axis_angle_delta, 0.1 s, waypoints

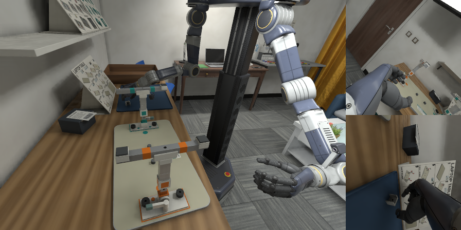R 467 -378 855, -8 -68 -73, 99 -12 0, 22, tips 15 21 124, 16 72 126, 7 44 74, -10 41 65, -22 40 58. L 434 447 933, 33 -94 -7, -94 -33 -6, 51, tips 15 -14 124, 21 -80 126, 4 -80 126, -12 -80 122, -27 -82 109. Base. Camera 866 513 1298, -58 -64 -51, -76 65 5

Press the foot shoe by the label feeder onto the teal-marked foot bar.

right position: -0.1 -0.1 0.1; rotation: 0.99 -0.16 0.01 5.0; thumb: 0.1 0.0 0.0; index: 0.0 0.0 0.0; middle: 0.0 0.0 -0.1; ring: 0.0 0.0 0.0; little: 0.1 0.0 0.2
left position: 0.0 0.0 -0.1; rotation: -0.08 0.99 0.07 0.9; thumb: 0.0 0.0 0.0; index: 0.0 0.0 0.0; middle: 0.0 -0.1 0.0; ring: 0.0 -0.1 0.0; little: 0.0 0.0 0.0
base: 0.0 -0.1 0.1
